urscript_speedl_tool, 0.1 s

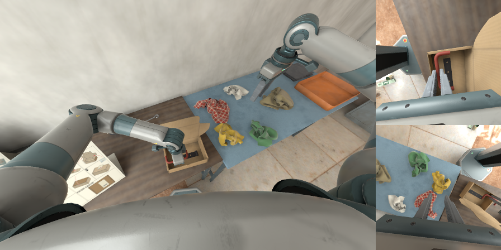R 319 414 429, -1 100 5, -80 2 -60, 40. L -57 696 218, -1 100 0, -28 0 96, 11. Base. Head -6 57. Camera 812, 0 84 54, 100 0 0

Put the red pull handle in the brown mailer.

speedl(in_tool([0.002, -0.002, 0.001, 0.00, 0.00, 0.00]), a=5) # right
rq_move(175) # right
speedl(in_tool([-0.097, 0.017, 0.010, 0.00, 0.00, 0.00]), a=5) # left
rq_move(254) # left
set_base([0.000, 0.000, 0.00])
set_head([0.00, 0.00])
